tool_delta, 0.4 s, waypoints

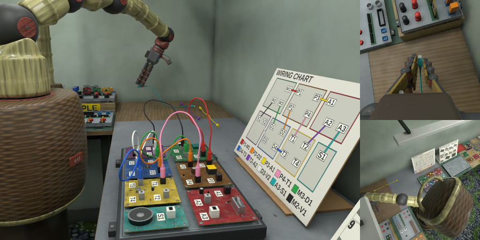R -205 214 1564, -48 87 -5, 3 8 100, 13. Base. Camera 1160, 0 26 97, 100 -1 0

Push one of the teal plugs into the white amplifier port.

R493495403494497553488 B500500500
